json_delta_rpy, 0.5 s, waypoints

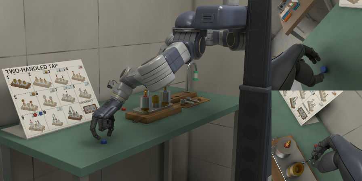R 439 5 145, 0 2 -100, 86 51 1, 7, tips 15 35 124, 24 56 126, 5 57 125, -10 43 56, -22 42 51. L 301 445 37, 0 0 -100, -24 -97 0, 34, tips 15 -22 124, 24 -71 125, 6 -71 126, -10 -41 66, -22 -39 60. Base. Camera -678 1372 487, 65 -74 -20, -75 -66 0

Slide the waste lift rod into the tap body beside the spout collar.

{"right": {"position": {"x": 0.3, "y": 0.0, "z": -9.4}, "rotation": {"roll": 0.1, "pitch": 0.0, "yaw": 0.0}, "grip": 0.00, "thumb": {"thumb_x": 2.4, "thumb_y": 17.4, "thumb_z": -6.3}, "index": {"index_x": -2.0, "index_y": -8.9, "index_z": -3.4}, "middle": {"middle_x": 0.3, "middle_y": -7.9, "middle_z": -3.8}, "ring": {"ring_x": -0.1, "ring_y": -0.7, "ring_z": 0.2}, "little": {"little_x": 0.3, "little_y": 0.0, "little_z": 0.1}}, "left": {"position": {"x": 0.0, "y": 0.0, "z": -0.1}, "thumb": {"thumb_x": 0.1, "thumb_y": 0.2, "thumb_z": 0.0}, "index": {"index_x": 0.0, "index_y": 0.3, "index_z": 0.1}, "middle": {"middle_x": 0.0, "middle_y": -0.2, "middle_z": 0.1}, "ring": {"ring_x": 0.0, "ring_y": 0.0, "ring_z": 0.1}, "little": {"little_x": 0.3, "little_y": 0.5, "little_z": -0.3}}}
